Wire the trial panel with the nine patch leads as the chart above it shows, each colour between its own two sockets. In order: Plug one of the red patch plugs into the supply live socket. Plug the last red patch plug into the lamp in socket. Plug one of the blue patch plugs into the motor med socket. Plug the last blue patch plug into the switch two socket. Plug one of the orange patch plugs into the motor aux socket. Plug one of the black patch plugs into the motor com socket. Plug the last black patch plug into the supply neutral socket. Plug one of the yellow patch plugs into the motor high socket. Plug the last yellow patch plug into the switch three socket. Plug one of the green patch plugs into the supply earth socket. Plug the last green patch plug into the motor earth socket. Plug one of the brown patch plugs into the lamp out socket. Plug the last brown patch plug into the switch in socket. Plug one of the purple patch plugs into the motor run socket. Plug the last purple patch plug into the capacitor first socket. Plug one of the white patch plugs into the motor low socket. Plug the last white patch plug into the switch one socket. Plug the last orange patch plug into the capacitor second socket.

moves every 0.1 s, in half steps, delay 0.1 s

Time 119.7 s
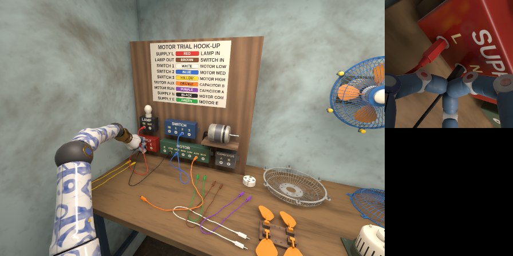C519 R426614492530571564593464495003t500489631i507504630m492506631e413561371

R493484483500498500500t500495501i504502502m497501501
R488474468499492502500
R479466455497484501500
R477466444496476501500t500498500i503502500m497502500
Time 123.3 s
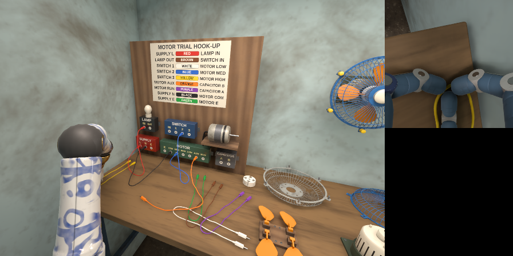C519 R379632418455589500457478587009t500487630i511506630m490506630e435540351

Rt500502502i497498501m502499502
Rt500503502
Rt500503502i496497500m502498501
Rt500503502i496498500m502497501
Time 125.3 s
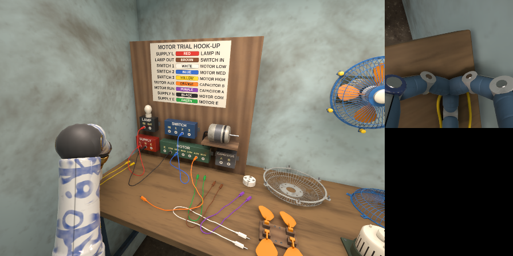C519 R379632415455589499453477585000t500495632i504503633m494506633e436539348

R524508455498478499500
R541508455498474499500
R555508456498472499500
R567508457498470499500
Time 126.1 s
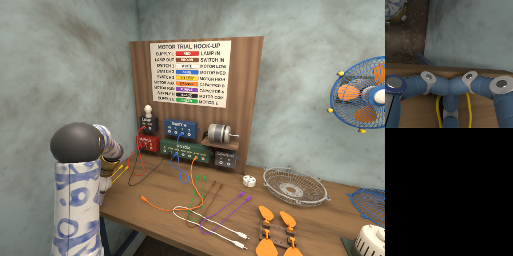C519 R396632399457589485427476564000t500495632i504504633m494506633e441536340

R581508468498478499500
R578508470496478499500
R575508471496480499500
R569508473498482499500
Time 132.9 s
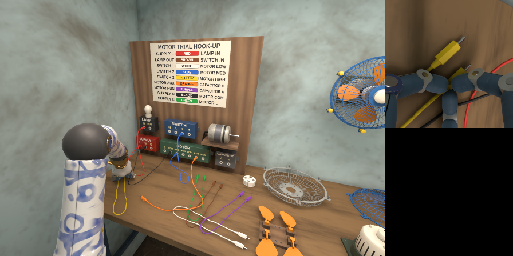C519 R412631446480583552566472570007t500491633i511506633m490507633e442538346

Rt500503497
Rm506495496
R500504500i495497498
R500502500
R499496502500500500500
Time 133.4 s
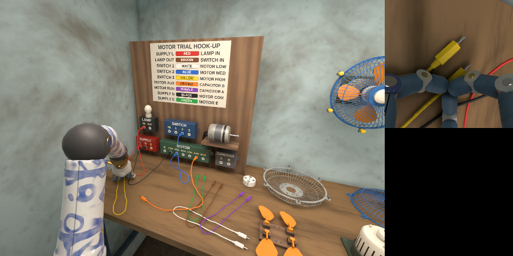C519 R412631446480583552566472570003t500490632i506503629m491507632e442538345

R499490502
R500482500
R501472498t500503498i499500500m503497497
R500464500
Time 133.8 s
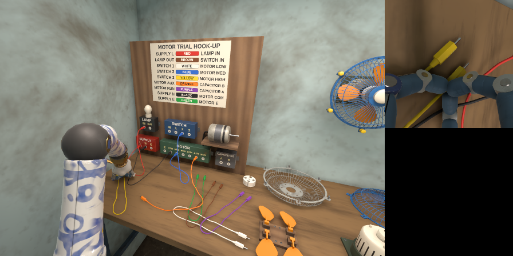C519 R412629447480583552566472570002t500490632i505503630m491507632e442537345

R500462500
R500474500
hold
R500500500
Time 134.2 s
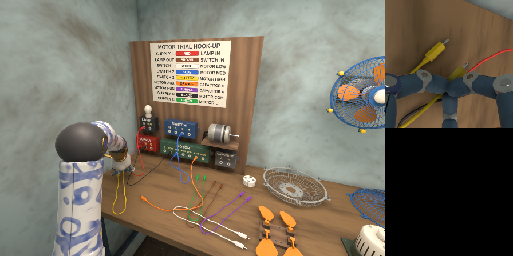C519 R412622446480583552566472570002t500490632i505503630m491507632e442536341

hold
R500496500t500504498i499499500m504496497
R504480499500502500500i498499499m505496496
R511460499500504500500
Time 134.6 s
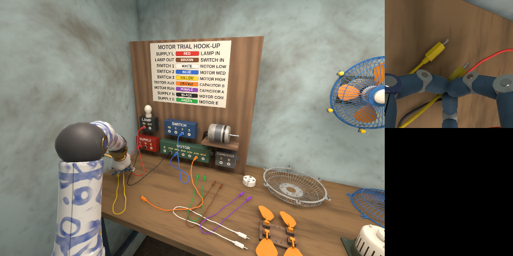C519 R412622447480583552566472570002t500490633i505503630m491507632e442536341

R523446500502508501500t500505497i497498499m505495496
R538444500502512501500
R558448499504520501500
R574454500504526501500
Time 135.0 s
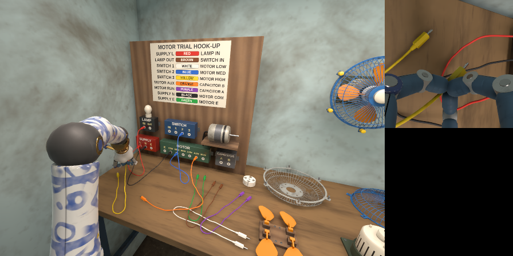C519 R418611447484582555571472564002t500490633i505503630m491507633e442535336

R585464499504528499500
R593474500506530500500
R599482502506534500500
R601492503506534500500
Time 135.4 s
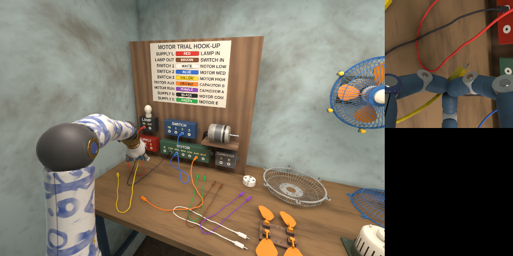C519 R437604447495580560584470546002t500490633i505503630m491506633e443533330

R601502507505534498500t500506496i496498498m507495495
R600508509505532498500i497498498m506495495
R596518516505530498500
R592524521507530498500i496497497m507494494
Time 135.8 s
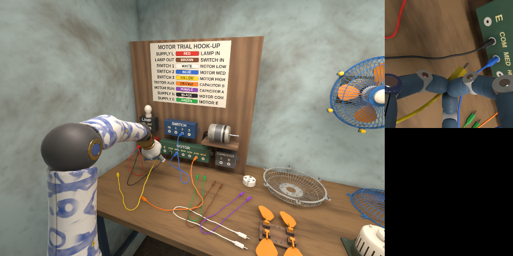C519 R459604449511578562592468524001t500491633i505503630m491507633e444533331

R581528528504524499500t500507496i495497497m508494494
R571528533503520499500t500507495i495497496m508494493
R557528538503514497500
R541526540503510497500i495496496m509493493
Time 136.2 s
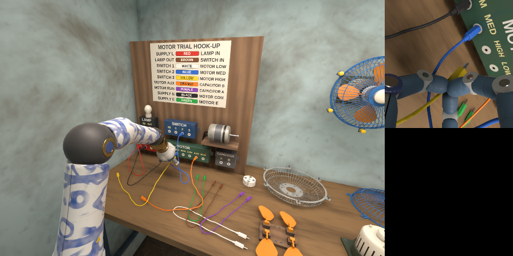C519 R476610455521576561594468507001t500491633i505503630m491507633e447536339

R529520538
R518516534t500506496i496497497m507494494
R510508520i497497498m507495495
Rt500505496i497498498m506495495
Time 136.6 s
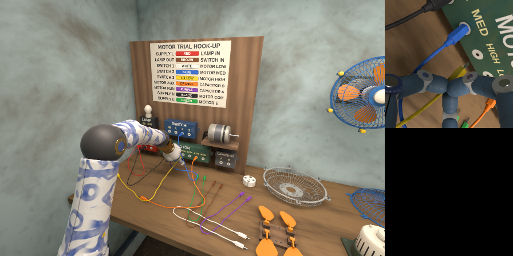C519 R482615463524575561594467504001t500491633i505503630m491507633e450539348

hold
hold
R500500500500502500500
hold
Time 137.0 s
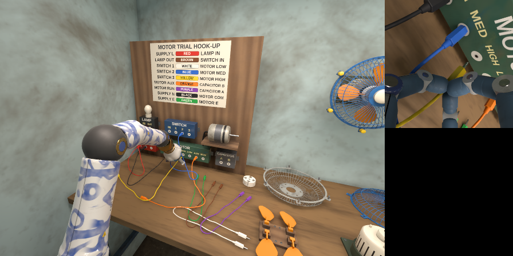C519 R482615463524575562594467504001t500491633i505503630m491507633e450540349

R501498503
R502496507503502499500
R503496510504502499500
R503498510
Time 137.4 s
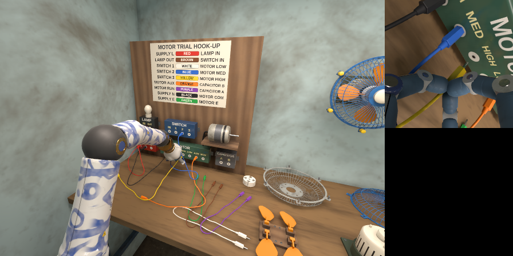C519 R483614464526574562594466502001t500491633i505503630m491507633e449540350

R506498508
R503498510
R501500509
R504500508
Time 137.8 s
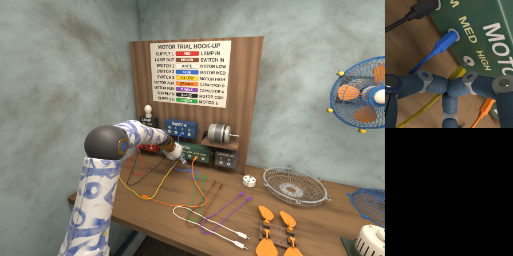C519 R484614466525574563594466501001t500491633i505503630m491507633e450541351

R504500508
R503500510
R503500510
R504500508
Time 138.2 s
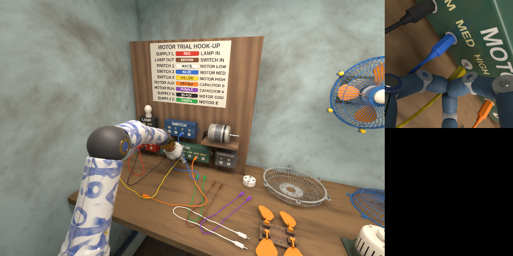C519 R484614468525574562594466501001t500490633i505503630m491506633e450542353

R504500506t500507496i495497497m508494494
Rt500508495m509494493
hold
hold
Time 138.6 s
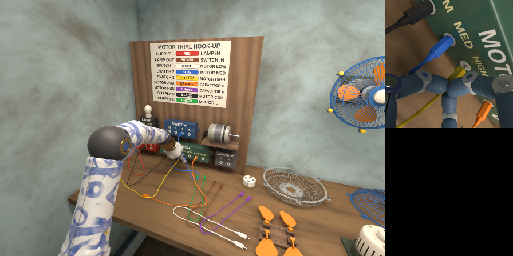C519 R484614468525574563594466501001t500490633i504503630m491506633e450542353

R501500503501502498500
Rt500510493i492495494m512492490
R501498503t500516488i484491486m520488482
R503496503502500501500t500522481i478487475m526484470
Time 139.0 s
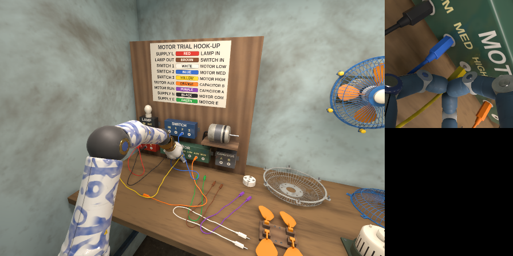C519 R484614468526573562594466501001t500491633i504503630m491506633e450542353

R502498505t500522480m527483469
R504500508503500499500t500522480i478486475
R505500510503500499500
R506498513
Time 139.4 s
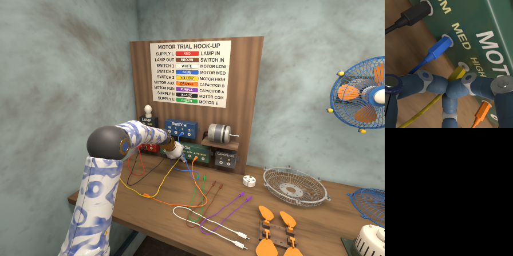C519 R484613469526573563594465501000t500491633i503503629m491506633e450542353

R507500515
R507500515
R509500518
R507500515m528483468
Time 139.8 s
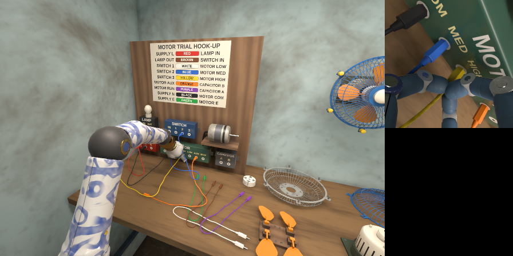C519 R485613470526573563594465500000t500491633i502503629m490507634e450543354

hold
hold
R504500508t500520483i482488480m526484472
R502500501t500511491i492494492m516490485
R501500498t500498498i506502501m502498496
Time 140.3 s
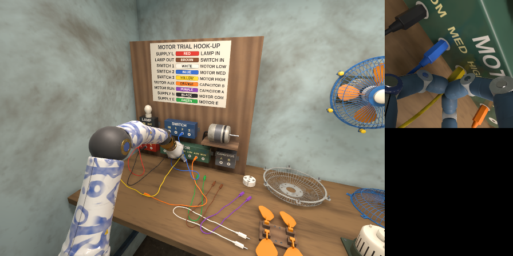C519 R485613470526573564594465500000t500491633i502502629m490506634e450543355

R501500498t500494500i511505504m496501499
R499498497t500493500
R498494495t500494501i508504503m496502501
R491484484t500495500
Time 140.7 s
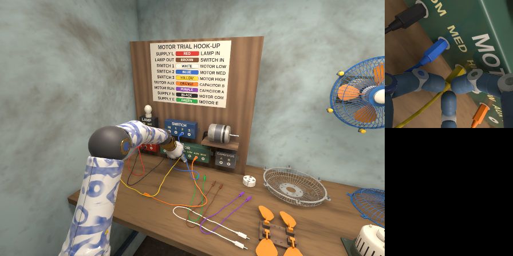C519 R485613470527572564594465500011t500486632i511506632m488507632e450542354

R482472473500498500500
R468466464500494500500
R456468462497488501500t500498500i503502500m497502500
R440470458495484502500
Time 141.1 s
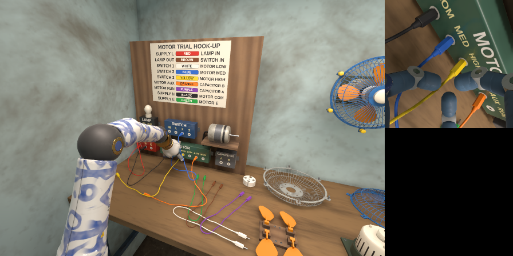C519 R480608464525572565594465503017t500482632i514508633m487508633e448539348

R430474457495480502500t500499501
R417480457493476502500
R412486460493474502500
R407492462493474502500
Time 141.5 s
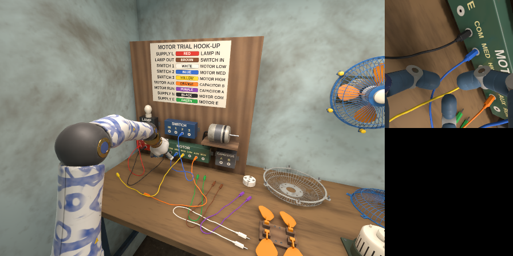C519 R464602454514575565592467519022t500480633i516509633m484510633e446535336

R405496463493472502500
R404502465493470502500
R405506468493470502500
R405510470492472499500
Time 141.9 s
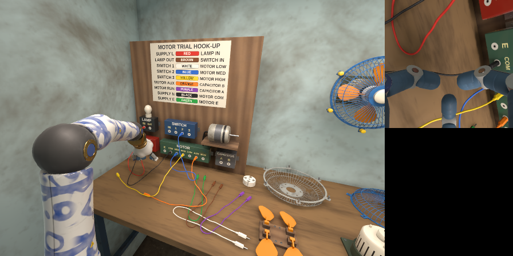C519 R443602446500578563587468539022t500480633i516509633m484510633e443533328

R407514470492472499500
R408522473494472500500
R411528476494472500500
R416532480494474500500
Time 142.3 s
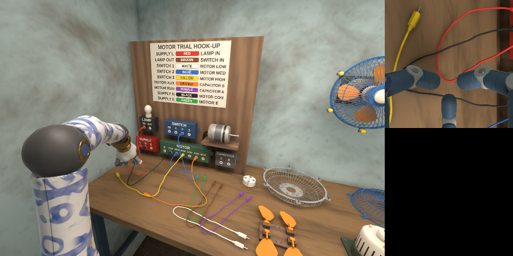C519 R423606440488580558576470557022t500480633i516509633m484510633e441532326

R429536486494478500500
R439540492496484501500
R454540497498488499500
R470538502498492499500
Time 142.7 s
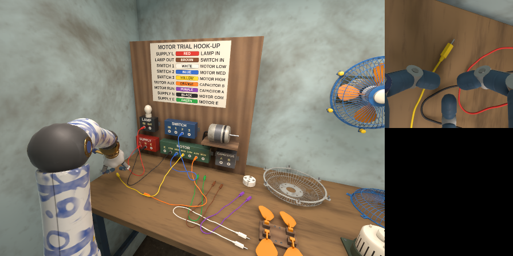C519 R408614437481583553567472568022t500480633i516509633m484510633e440533329

R481534506497494501500
R492522506
hold
hold
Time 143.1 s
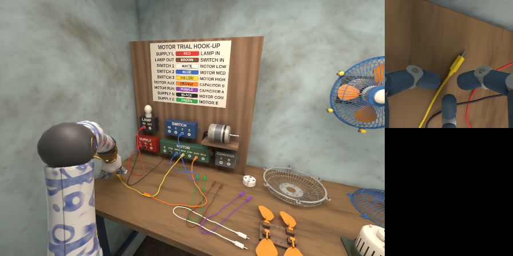C519 R404620438479583551565473571022t500480633i516509633m484510633e440534334

R500498500
R499500502
R500504506501494498500
R502508511501488498500
R504512514502484501500
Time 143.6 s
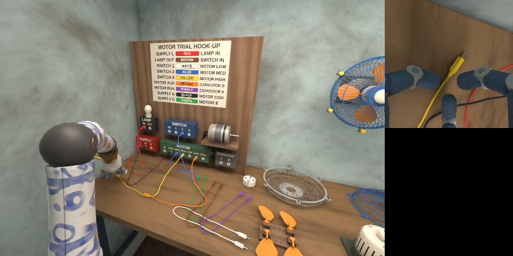C519 R404621439478583551562472573022t500480633i516509633m484510633e440534335

R503516516501480503500
R503520522500478500500
R502524524500478500500
R499526521500480500500
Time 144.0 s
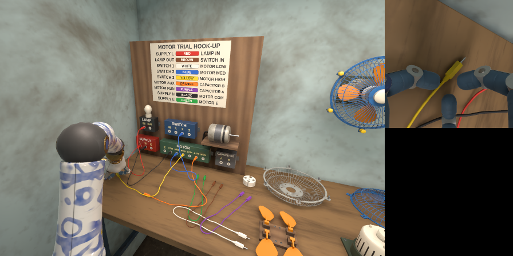C519 R405624442471583548553472580022t500480633i516509633m484510633e443536341

R498528518500484500500
R497526514
R497522509502496501500
R499516504
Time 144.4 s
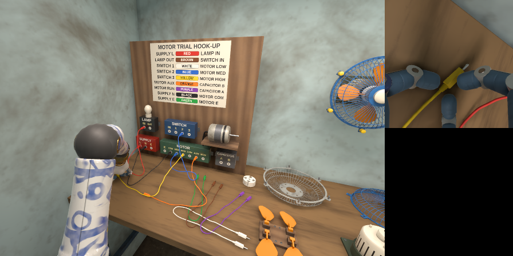C519 R404630446466583544544472586022t500480633i516509633m484510633e446539349

R500512500
Rt500506500i495497500m504497500
R501510503500500500500
R501510503m504497500
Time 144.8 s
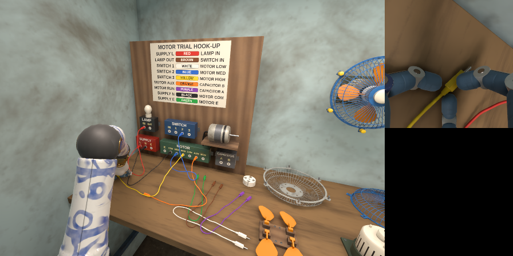C519 R404631446465583544543472586017t500484632i515508633m485509633e447540350

Rt500504501i495497500m504497500
Rt500504501i495497500m504497500
Ri499500500m500499500
Rt500505500
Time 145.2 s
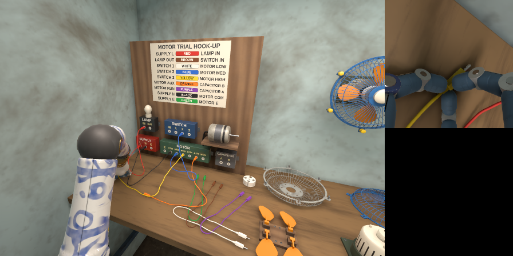C519 R404631446465583544543472586009t500489633i512506633m489507633e447540350

Rt500502498i496499498m503498498
Rt500503497i493497496m506496496
hold
R499506502i495497498m505496497
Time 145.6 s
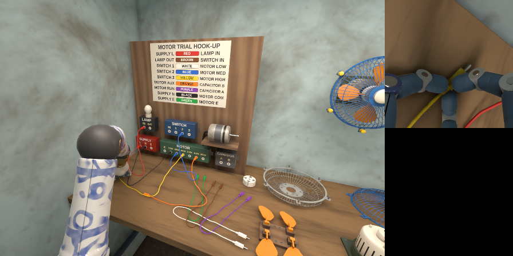C519 R404632446465583545543472586007t500490633i511506632m489507633e447540350

R499502502m506496496
R500498500
R500492500t500504496i499499501m506496496
R500484500m504496497
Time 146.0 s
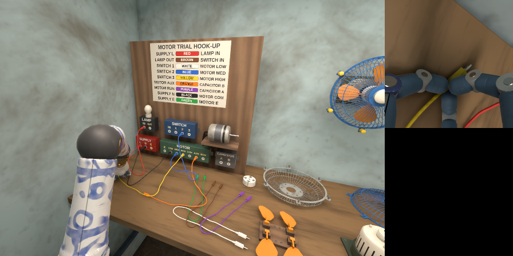C519 R404631446465583544543472586004t500490633i508504630m490506633e447540350

R500478500t500503497i501501501m503497497
R500470500
R500462500t500502499i498499499m504497498
R500466500
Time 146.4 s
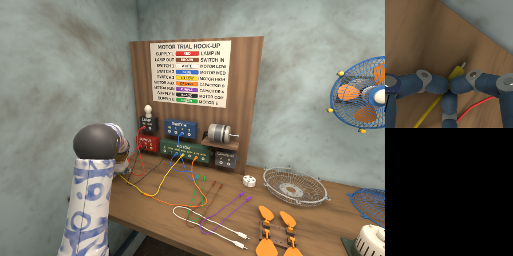C519 R404626446465583544543472586005t500490632i509505631m491506632e446539348

R500482500
hold
hold
R501476496500502500500m502497498
